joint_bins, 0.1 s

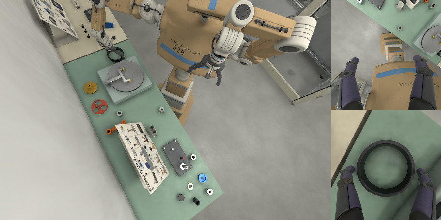R joints 58 90 -118 91 -45 1 6, 50 -590 28, -28 3 -96, 10 100 0, 126, tips 0 -81 142, 0 82 142. L joints 155 10 -100 98 -84 63 -94, 262 111 532, 0 0 -100, 0 -100 0, 126, tips 0 75 146, 0 -74 147. Torso joints 659. Base. Camera 685 36 1144, -31 -4 -95, -40 91 10

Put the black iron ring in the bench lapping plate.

128 128 128 128 128 128 128 255 128 128 129 128 128 128 128 128 128 128 128 128 128 255 128 128 128 128 128 128 128 128 128 128
